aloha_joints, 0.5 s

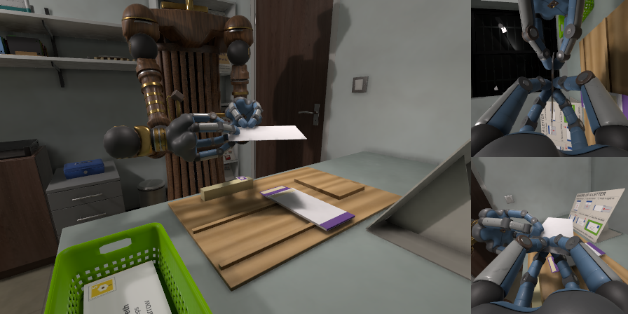R joints -11 26 28 82 82 -103 73, 722 -50 227, 6 100 1, 53 -3 -85, 2, tips 0 -11 178, 11 0 179, 0 11 178, -11 1 179. L joints -38 -5 14 127 -7 -41 53, 695 8 241, 94 -32 -15, -33 -64 -69, 12, tips 0 22 175, 10 3 176, -3 -10 176, -18 4 171. Torso joints 393. Base. Camera 1309 -275 330, -90 35 -26, 37 93 -2
[-0.659, -0.085, 0.252, 2.215, -0.120, -0.717, 0.919, 0.06, 0.000, 0.022, 0.175, 0.010, 0.003, 0.176, -0.003, -0.010, 0.176, -0.018, 0.004, 0.171, -0.192, 0.451, 0.486, 1.426, 1.427, -1.805, 1.269, 0.01, 0.000, -0.011, 0.178, 0.011, 0.000, 0.179, 0.000, 0.011, 0.178, -0.011, 0.001, 0.179, 0.393, 0.000, 0.000, 0.000]

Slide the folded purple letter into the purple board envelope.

[-0.652, -0.144, 0.242, 2.336, -0.118, -0.797, 0.926, 0.07, 0.000, 0.023, 0.175, 0.014, 0.002, 0.176, -0.002, -0.014, 0.177, -0.022, 0.002, 0.173, -0.193, 0.447, 0.486, 1.427, 1.423, -1.802, 1.268, 0.00, 0.000, 0.008, 0.166, -0.017, 0.000, 0.159, 0.000, -0.016, 0.159, 0.019, 0.000, 0.158, 0.393, 0.000, 0.000, 0.000]
